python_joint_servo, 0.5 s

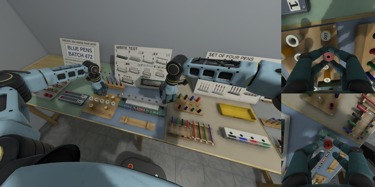R joints 106 18 -110 89 105 -75 -142, 480 -33 132, 0 0 -100, -88 -47 0, 22, tips 19 -19 131, 19 19 131, -19 19 131, -19 -19 131. L joints 90 67 -108 87 -89 72 12, 489 409 36, 0 0 -100, 99 -14 0, 0, tips 19 8 129, 19 -7 131, -19 -6 130, -19 8 131. Torso joints 653. Base. Head 15 50. Camera 129 22 567, 62 17 -77, 26 -97 0
right.servo_j([1.844, 0.315, -1.923, 1.552, 1.839, -1.314, -2.476])
right.gripper.move(0.022)
right.move_thumb(0.019, -0.019, 0.131)
right.move_index(0.019, 0.019, 0.131)
right.move_middle(-0.019, 0.019, 0.131)
right.move_ring(-0.019, -0.019, 0.131)
left.servo_j([1.577, 1.164, -1.891, 1.510, -1.555, 1.252, 0.203])
left.gripper.move(0.000)
left.move_thumb(0.019, 0.008, 0.129)
left.move_index(0.019, -0.007, 0.131)
left.move_middle(-0.019, -0.006, 0.130)
left.move_ring(-0.019, 0.008, 0.131)
torso.move(0.653)
base.move(0.000, 0.000, 0.000)
head.move(0.263, 0.871)

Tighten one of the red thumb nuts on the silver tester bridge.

right.servo_j([1.799, 0.318, -1.921, 1.555, 1.793, -1.296, -2.880])
left.servo_j([1.713, 1.136, -1.866, 1.698, -1.537, 1.391, 1.233])
left.move_thumb(0.019, 0.004, 0.127)
left.move_index(0.019, 0.005, 0.125)
left.move_middle(-0.019, 0.003, 0.125)
left.move_ring(-0.019, -0.005, 0.124)
head.move(0.263, 0.870)
